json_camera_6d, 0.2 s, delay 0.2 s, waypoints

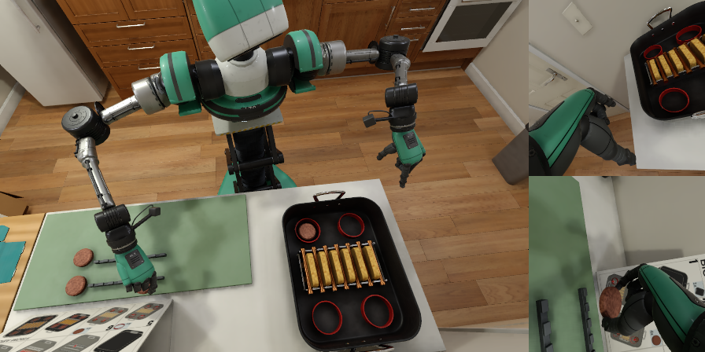R -343 303 718, -26 74 61, 73 57 -38, 36, tips 15 11 125, 15 79 125, 6 44 67, -10 41 61, -21 40 55. L 379 -17 751, 2 51 86, -41 -78 47, 63, tips 15 7 124, 15 -100 126, 6 -43 74, -10 -41 66, -21 -39 59. Base. Camera 846, -2 -51 -86
{"right": {"position": [-0.343, 0.303, 0.718], "rotation": [0.634, -0.346, 0.692, 0.727, 0.572, -0.380], "gripper": 0.036, "thumb": [0.015, 0.011, 0.125], "index": [0.015, 0.079, 0.125], "middle": [0.006, 0.044, 0.067], "ring": [-0.010, 0.041, 0.061], "little": [-0.021, 0.040, 0.055]}, "left": {"position": [0.379, -0.017, 0.751], "rotation": [-0.910, 0.366, -0.195, -0.414, -0.777, 0.474], "gripper": 0.063, "thumb": [0.015, 0.007, 0.124], "index": [0.015, -0.100, 0.126], "middle": [0.006, -0.043, 0.074], "ring": [-0.010, -0.041, 0.066], "little": [-0.021, -0.039, 0.059]}, "base": [0.000, 0.000, 0.000]}

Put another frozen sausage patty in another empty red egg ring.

{"right": {"position": [-0.325, 0.301, 0.718], "rotation": [0.633, -0.349, 0.691, 0.728, 0.570, -0.380], "gripper": 0.021, "thumb": [0.016, 0.016, 0.124], "index": [0.015, 0.075, 0.125], "middle": [0.006, 0.044, 0.067], "ring": [-0.010, 0.041, 0.060], "little": [-0.020, 0.040, 0.055]}, "left": {"position": [0.378, -0.017, 0.751], "rotation": [-0.912, 0.363, -0.189, -0.409, -0.777, 0.479], "gripper": 0.063, "thumb": [0.015, 0.006, 0.124], "index": [0.015, -0.100, 0.126], "middle": [0.006, -0.043, 0.074], "ring": [-0.010, -0.041, 0.065], "little": [-0.021, -0.039, 0.059]}, "base": [0.000, 0.000, 0.000]}
